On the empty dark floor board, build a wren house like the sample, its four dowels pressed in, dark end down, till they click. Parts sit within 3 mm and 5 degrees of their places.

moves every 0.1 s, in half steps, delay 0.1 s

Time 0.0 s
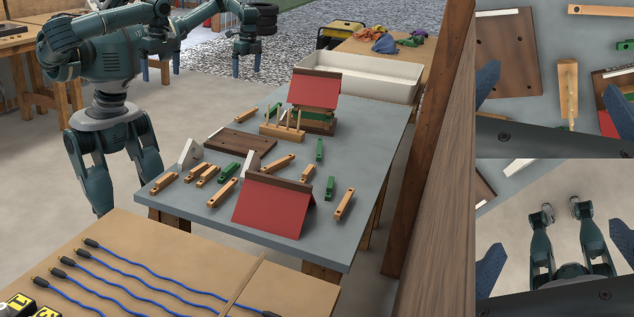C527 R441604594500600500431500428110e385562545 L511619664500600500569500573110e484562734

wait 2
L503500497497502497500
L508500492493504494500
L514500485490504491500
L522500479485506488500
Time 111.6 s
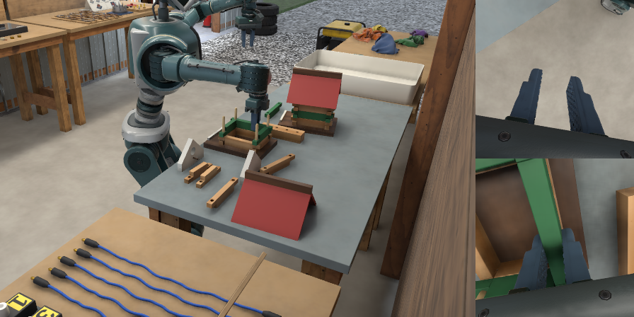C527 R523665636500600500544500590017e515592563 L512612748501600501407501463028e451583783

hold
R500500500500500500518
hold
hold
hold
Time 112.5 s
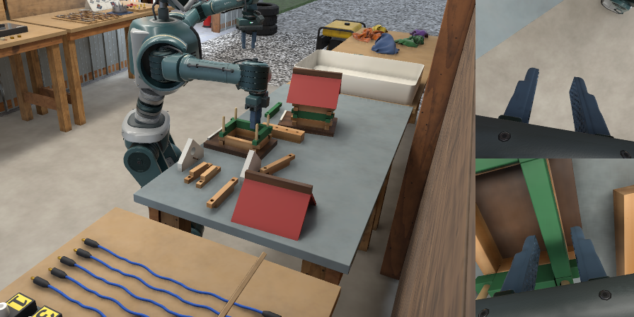C527 R522659635500600500544500590035e514589561 L515616745501600501405501470035e454582783

R506418437 L549572436500536500500
R506424411 L553580429500542500500
R508434397 L556584428500542500500
R507438390 L558584426498542500500e577504466
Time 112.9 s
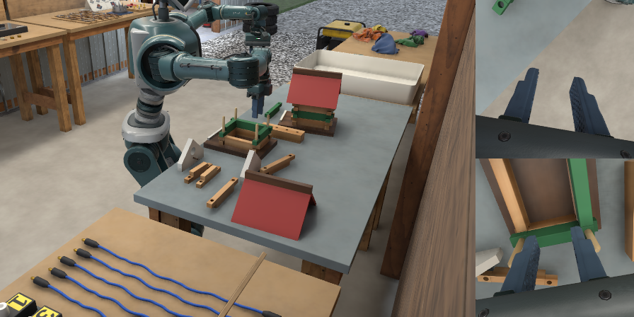C527 R524643618500600500544500590035e504583545 L526632731501600501400501497035e468583778

R507438390 L558584426498544500500
R507436390 L558584426498544500500
R510436389498498500500e420494440 L556586428500542498500
R510436389e426496452 L551586437500536498500
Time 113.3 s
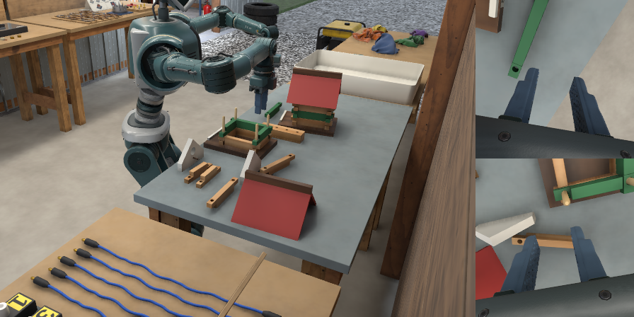C527 R525631597500600500543500590035e491582533 L536648717500600500403500525035e481585771

R509438391 L542582449498530500500
R509440393 L524570471498518500500
R508444403 L508552492
R507456425 L502526500
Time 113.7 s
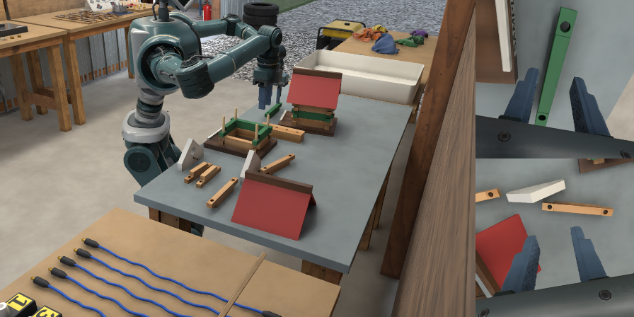C527 R526618574500600500543500590035e476582524 L543664708500600500409500542035e493592761

R505472450
R503486474
hold
hold
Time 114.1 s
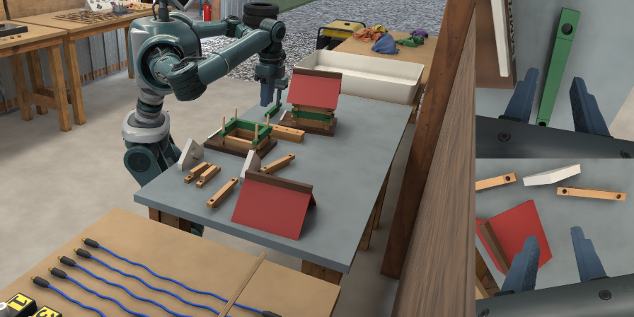C527 R527612565499600500543500590035e471583521 L544666708501600500409501542035e493593761

hold
L500500500
hold
L500516500
L498538501
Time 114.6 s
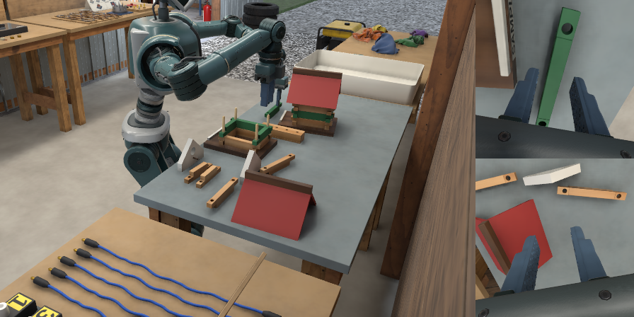C527 R527612565500600500543501590035e471583521 L544666708501600500409501542035e493594761

L498552501
L500554502500500498500
L500538500
L498516500
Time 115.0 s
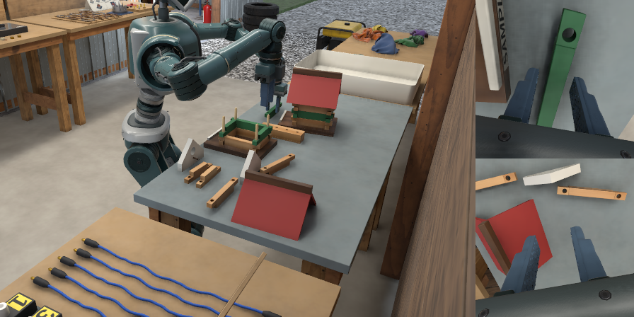C527 R527612565500600500543501590035e471583521 L543676708502600500409501542035e494598760

hold
L500500500500500500465
hold
L500500500
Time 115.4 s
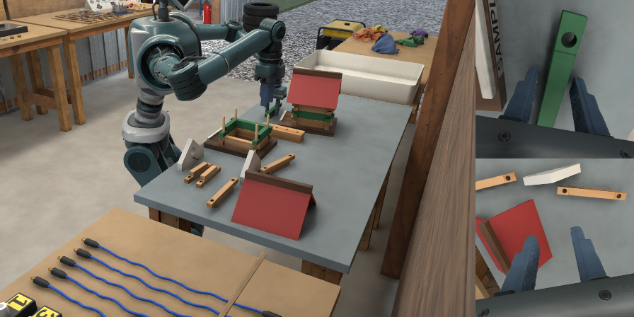C527 R527612565500600500543501590035e471583521 L543677708502600500409501542028e494599760

hold
hold
hold
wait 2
L500474500
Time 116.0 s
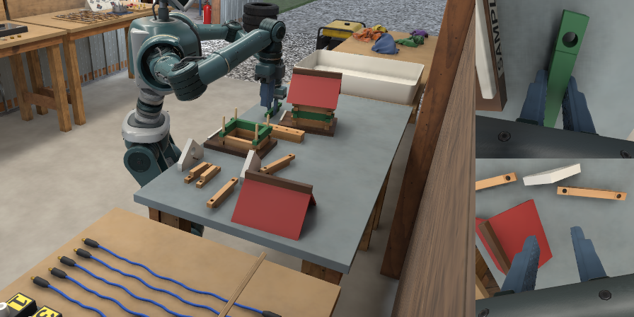C527 R527612565500600500543501590035e471583521 L543677708502600500409501542016e494599760

L499444498500498500500e499468504
R500500500 L496412484500490500500
L490396466500478500500
L481400437500458500500
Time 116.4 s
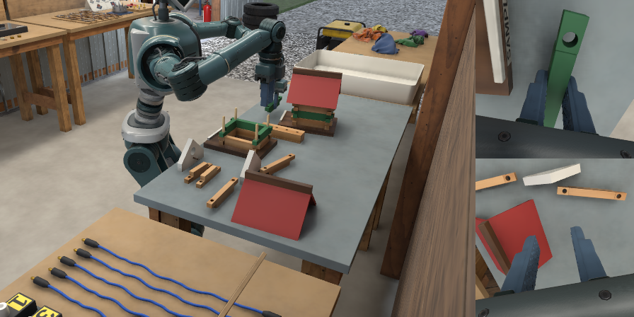C527 R527612565499600500543501590035e471583522 L542664706502600500407502537016e493591761

L473418413500442500500
L472434394500430500500
L480442385500422500500e547462428
L497446384500418500500e549462413
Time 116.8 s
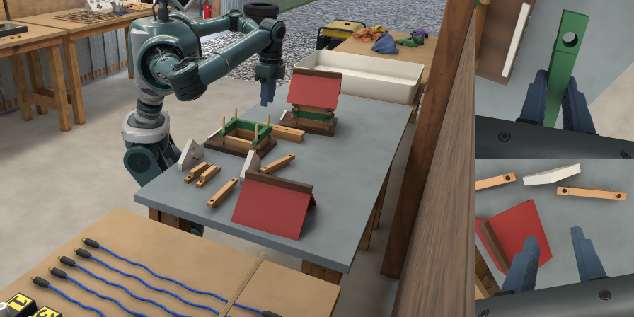C527 R527612565500600500543501590035e471583522 L537647687502600501400502494016e501583750

L518444383498416500500e546464402
L539446388499416498500
L555448397499418498500
L566450405499424498500
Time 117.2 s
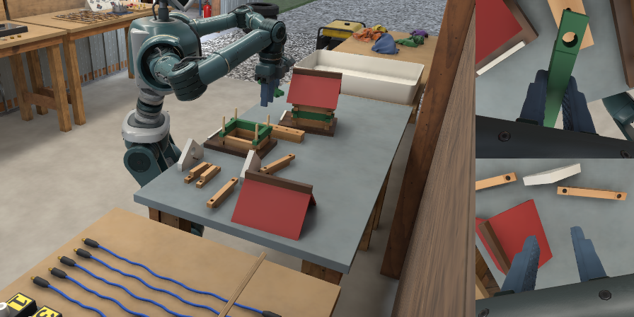C527 R527612565499600500543501590035e471583522 L542635663501600501421502439016e510576727

L565458417499434498500
L548488442500452498500
L529518468500472498500
L513522489
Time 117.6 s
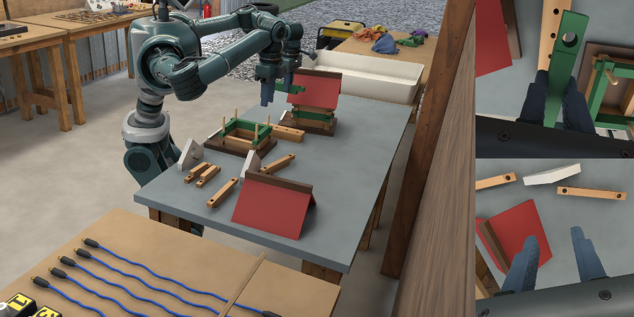C527 R527612565500600500543501590035e471583522 L553630648501600501453502412016e512576710

L504508499498498500500
hold
hold
L500500500500500500500
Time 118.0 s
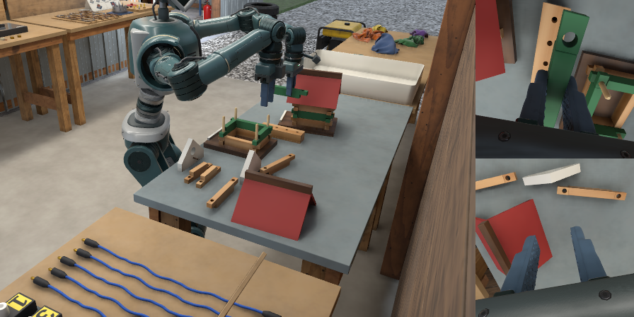C527 R527612565500600500543501590035e471583522 L554632647501600501455501410016e512576710

B495496500
B487490500
B477483501
B468476501
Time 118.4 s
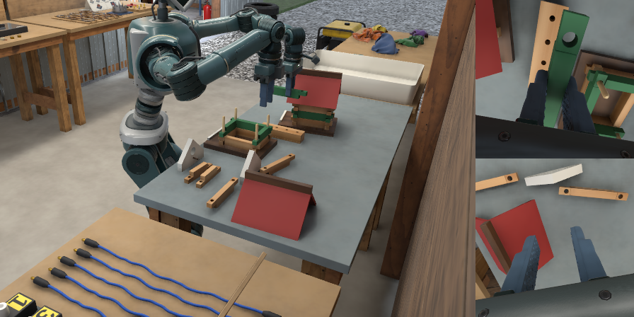C527 R524612563499600499543501590035e467583518 L551632645501600500456501410016e507576706

B461471501
B457467501
B454466501
L500500500 B454465501
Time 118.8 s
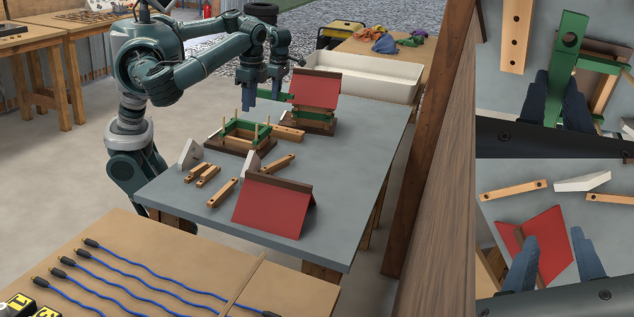C527 R508612549499600500543501590035e450583503 L535632631501600500456501410016e491576691

B456467501
B461470501
B467476501
B475481501
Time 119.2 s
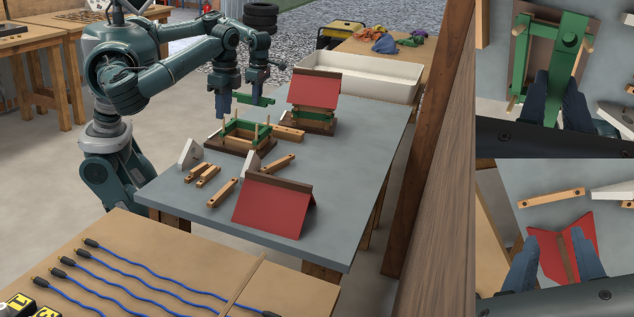C527 R491612534500600500542500591035e434583489 L518632617502600501456501410016e474576678

B484488500
hold
hold
hold
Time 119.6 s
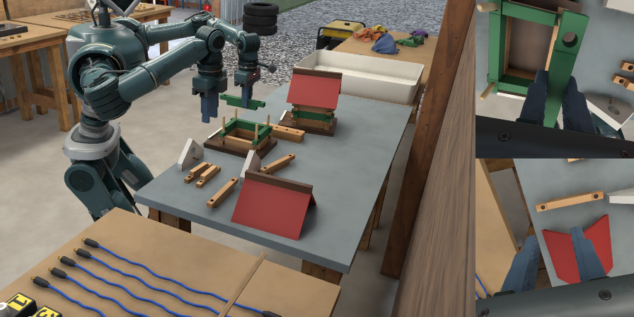C527 R485612529500600500542500591035e430583486 L512632612502600501456501410016e470576674

hold
hold
hold
hold
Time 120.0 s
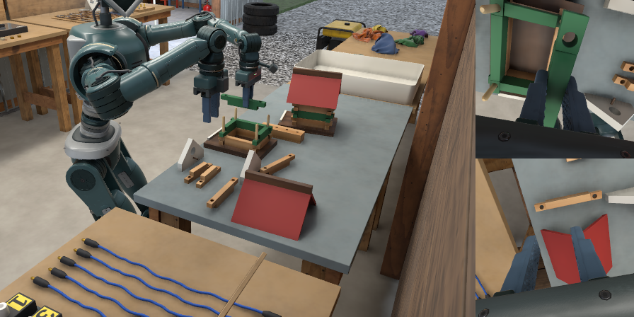C527 R486612530500600500542500591035e431583486 L513632612501600501456501410016e471576675

L496528501
L489558501500498502500
L491572502
L498564501
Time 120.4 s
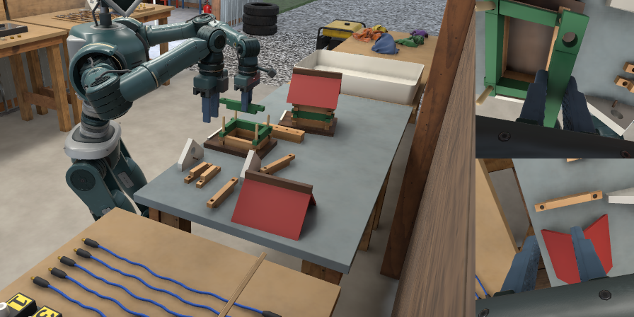C527 R486612530500600500542501591035e431583486 L511640613500600500457501410016e471581676

L500540500
hold
L500500500
hold
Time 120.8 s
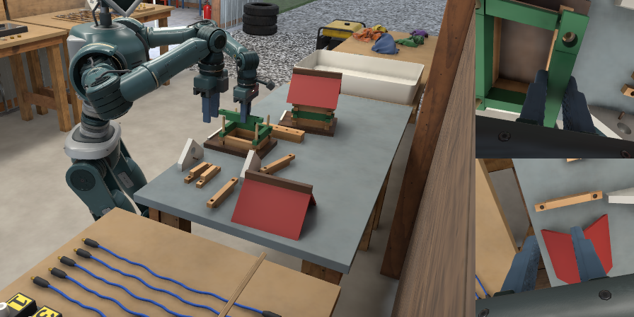C527 R486612530500600500542501591035e431583486 L511647613500600500457500410016e472584676

hold
L498504500
L498508501498502501500
L498512501
L500512500
L500512500
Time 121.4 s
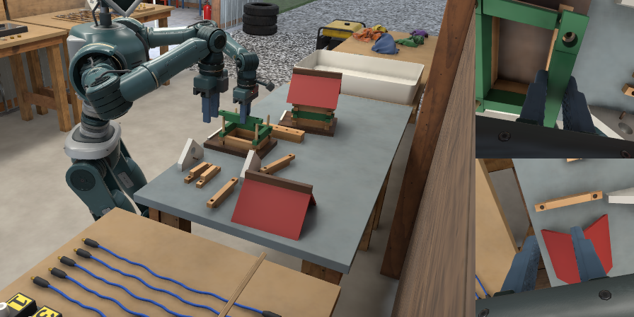C527 R486612530500600500542501591035e431583486 L511648613500600499456499410016e472585676

L500510500
L500510500
L500510500
L500512500
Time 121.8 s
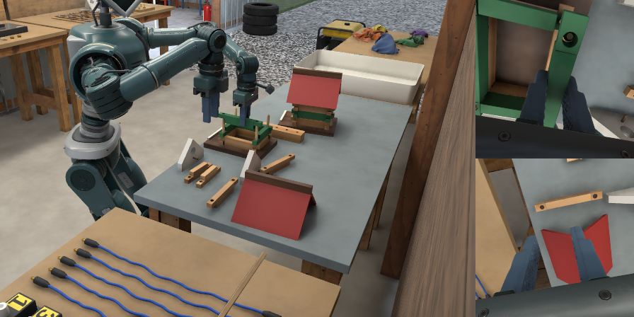C527 R486612530500600500542501591035e431583486 L511651613500600499456499410016e472586676

L500512500
L500512500
L500510500
L498510500
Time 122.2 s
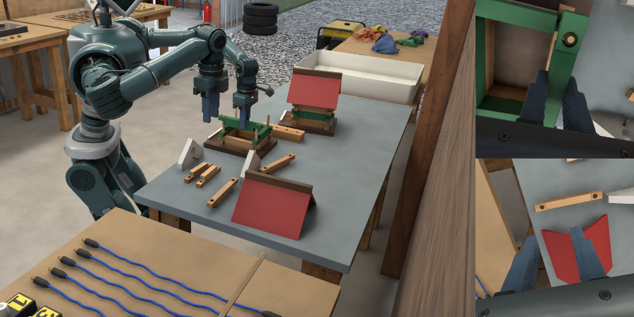C527 R486612530500600500542501591035e431583486 L511653613500600499456499410016e472587676

L500512500
L500512500
L500510500
L500510500
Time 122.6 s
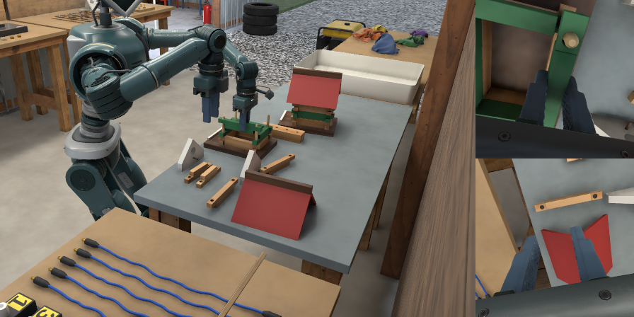C527 R486612530500600500542501591035e431583486 L511655613500600499456499410016e472588676

L500512500
L500512500500498500500
L500510500
L500510500
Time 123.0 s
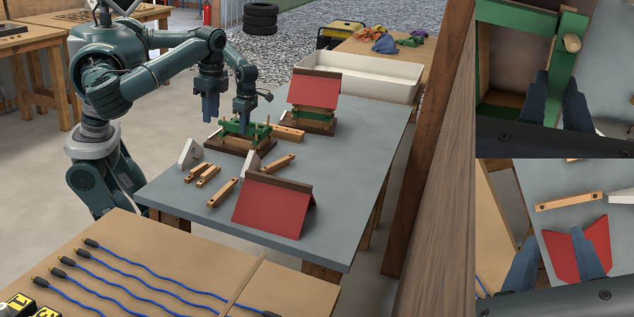C527 R486612530500600500542501591035e431583486 L511658613500600499457499410016e472590676

L500508500
L500508500
L500508500
L500508500
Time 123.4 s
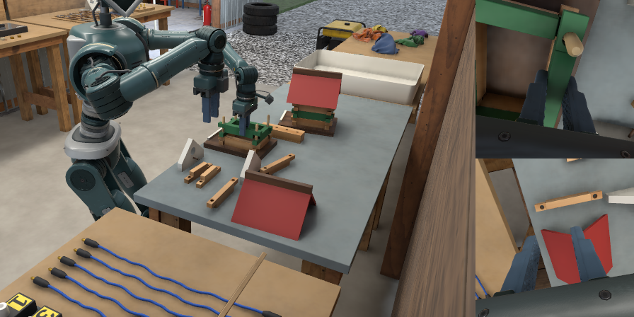C527 R486612530500600500542501591035e431583486 L511660613500600499457499410016e472591676

L500506500
L500508500
L500510500
L500512500
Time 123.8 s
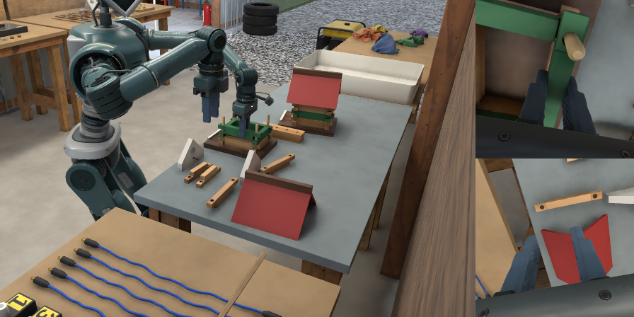C527 R486612530500600500542501591035e431583486 L511662613500600499457499410016e472592675

L500512500
L500510500
L500510500
hold
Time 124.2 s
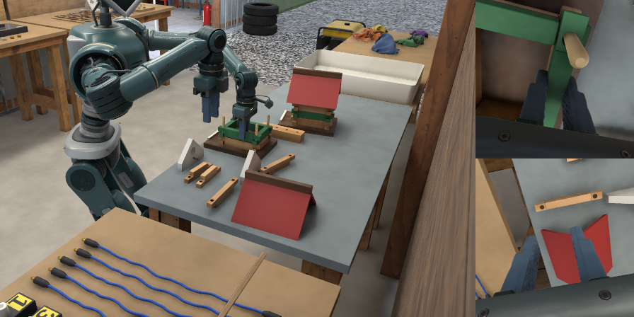C527 R486612530500600500542501591035e431583486 L511664613500600499457499410016e472593675

hold
hold
L500502500500500498518
hold
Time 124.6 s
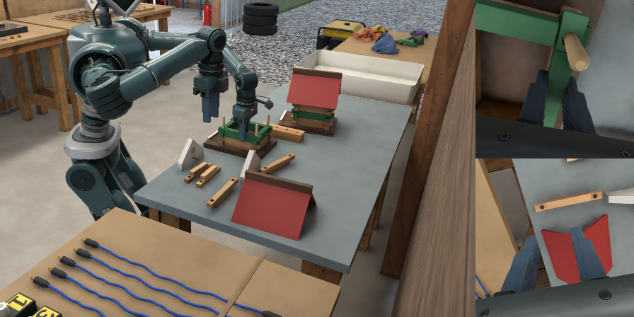C527 R486612530500600500542501591035e431583486 L511664613500600500457500410017e472593675

hold
hold
hold
hold
R499504504500486500503 L500484500
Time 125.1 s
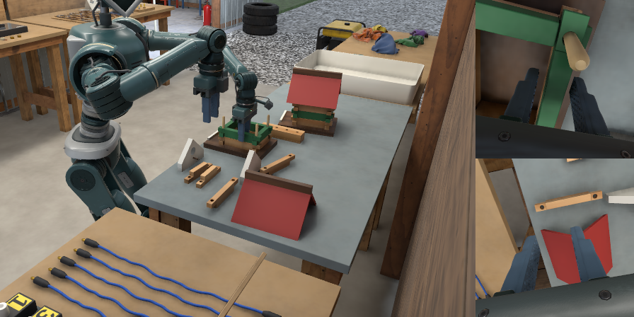C527 R486612530500600500542501591035e431583486 L511664613500600500457500410034e472593675

R496512509500462500500 L500456500500500502500
R492522516499436498500 L495426513
R489528520499416498500 L487404534
R488532524496404499500 L475404564
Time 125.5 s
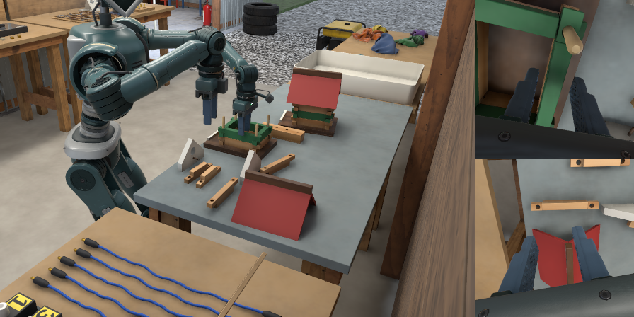C527 R485616532501600499510501599038e431584486 L510653615500600500457500410034e472586680

R487534526496400499500 L463428596
R487534526496400499500 L456450617
R488534524496400499500e498500500 L452458624
R488532524496400499500 L450458623
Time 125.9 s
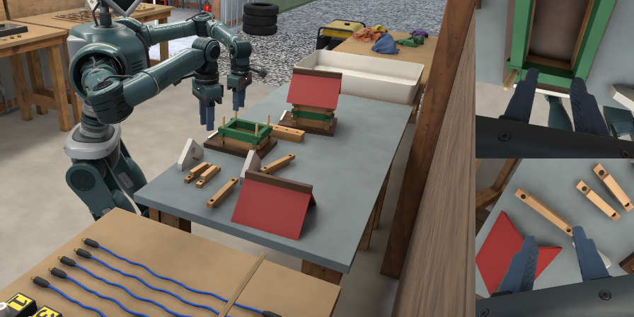C527 R483623538502600497442504581038e431586486 L503639635500600499457499410034e464578703

R488532524496400499500 L450458623e429478610
R488534524496400501500 L452458624e420484603
R488534524494400500500 L452460624e414492596
R488534524493400502500 L452460624
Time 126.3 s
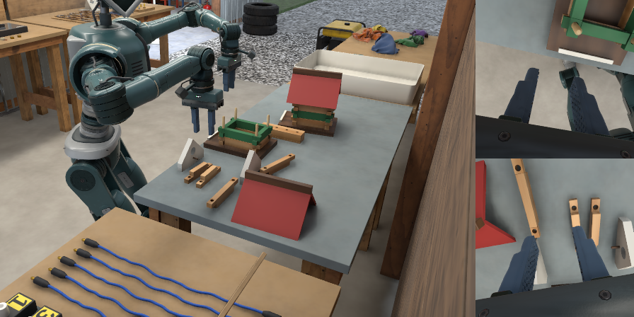C527 R480630543504600496403505522038e432587486 L492630661500600499457500410034e448575726

R488532524493400502500 L452460624
R488532524493400502500 L452460624
R487534526493400502500 L452458624
R488534524491400502500 L452458624
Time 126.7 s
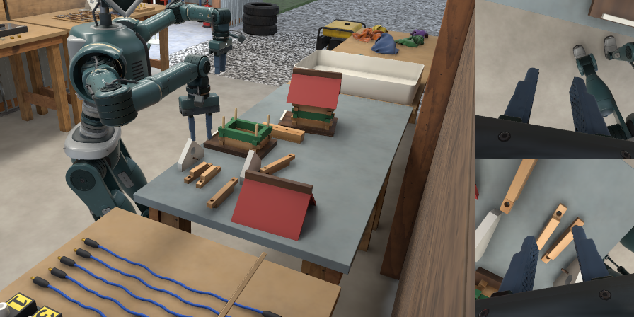C527 R478637548506600494413503451038e435588487 L482621687500600499457500410034e427578741

R488532524491400502500e518500511 L452460622
R488532524491400504500e518498509 L458466607
R488532524491400504500 L469474581
R488534524490400506500 L481484551
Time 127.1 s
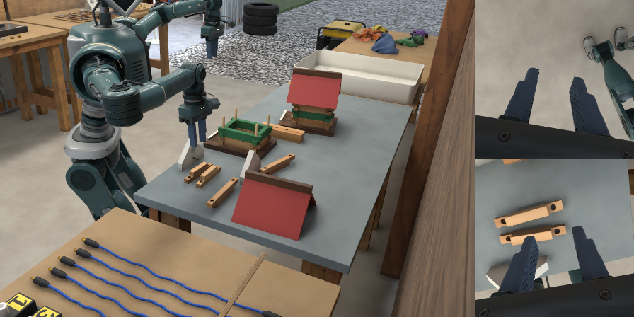C527 R475644553508599493468496405038e439589489 L473613710501600499457500410034e411582747

R488534524488402505500
R488534524488402505500
R488534524488400505500e527502517 L502502500500500500500
R488536522488402505500 Le498498500
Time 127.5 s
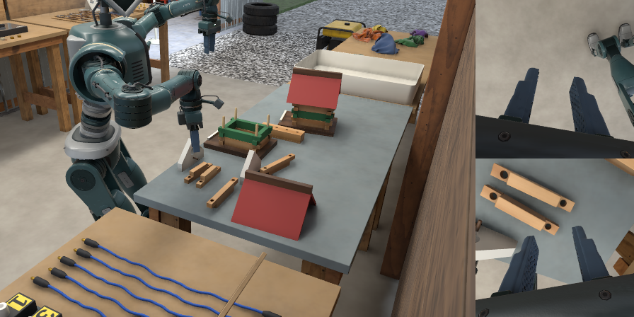C527 R473651558510599491539488409038e444591492 L472612714500600500457500410034e410583748

R490540522489408503500
R491548518492430500500 L500498500
R496554509497462497500
R500542502
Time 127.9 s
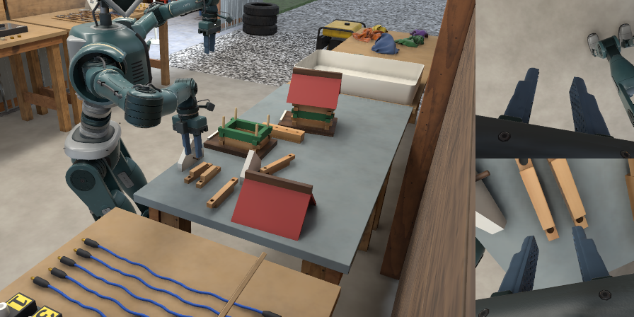C527 R471659562513599490581483444038e448592495 L472612714500600500457500410034e409582748

R500522500500498498500
hold
hold
hold
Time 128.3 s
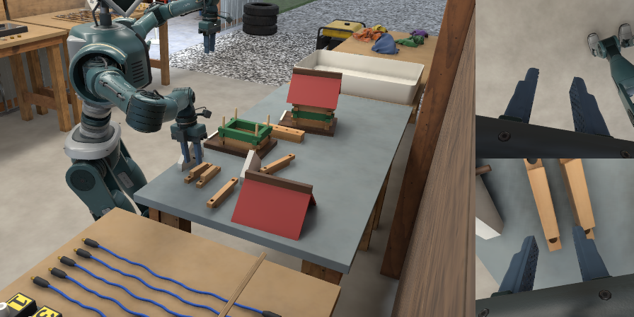C527 R471665563515598490584482449038e449595495 L472612714500600500457500410034e409582748

R504522499500502498500
R506546500
R504556501500502500500
R502548500
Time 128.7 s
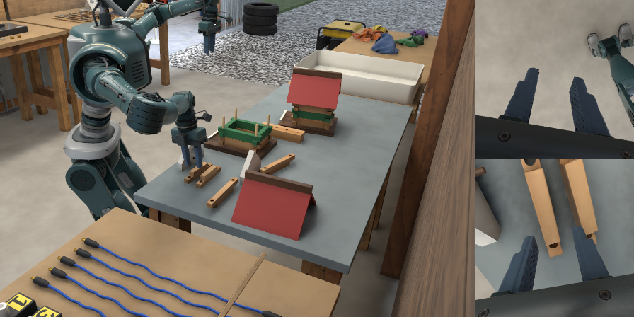C527 R472671562516598490583481448038e450598496 L472612714500600500457500410034e409582748

R500530500
hold
hold
R500500500500500498462
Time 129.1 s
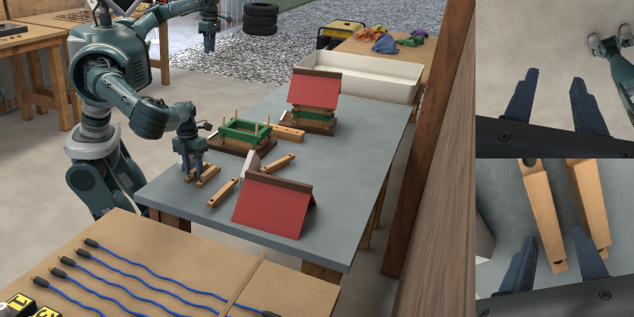C527 R472677562516598490583481447038e451600497 L472612714500600500457500410034e409582748

R500500500
hold
hold
hold
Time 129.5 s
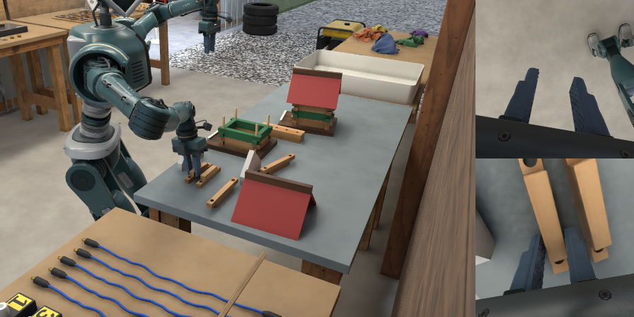C527 R472677562517598490583481447017e450600497 L472612714500600500457500410034e409582748

hold
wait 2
R502474500500502500500
R507450506502508500500
R525440525506536500500
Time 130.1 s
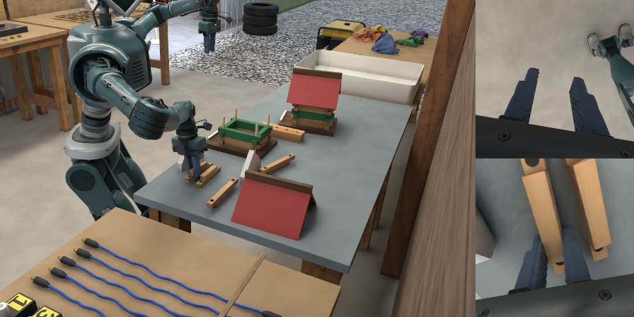C527 R472673563517598490582481446017e450598496 L472612714500600500457500410034e409582748

R546442547511566499500
R560444563513584499500e560482555
R565446568515594498500e560482563
R567450569513598497500e558484564
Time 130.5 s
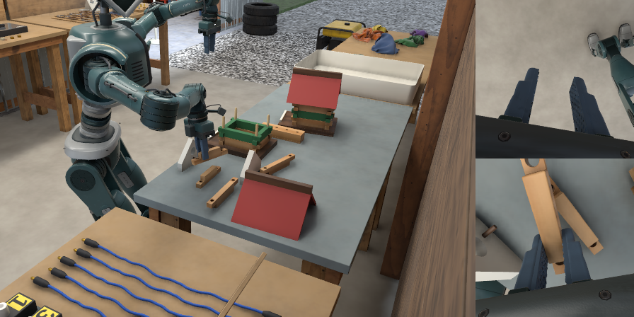C527 R480662571514599491554485417017e458595503 L472612714500600500457500410034e409582748

R567450569513598497500e550486564
R569450569513596497500e546484570 L500500500
R569450569513598499500
R567448569511598499500
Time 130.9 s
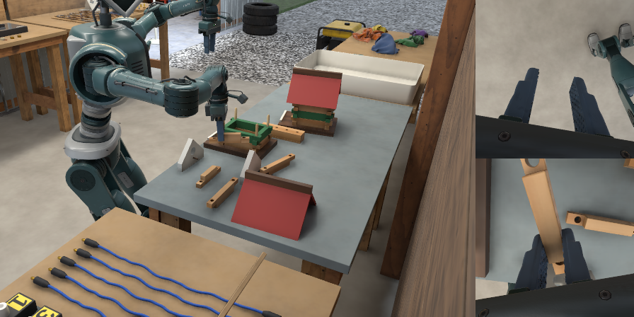C527 R496650588509599493478495403017e471591521 L472612714500600500457500410034e409583748

R567448569509598498500
R567450569509598498500
R568450571509598498500
R569450569506598500500
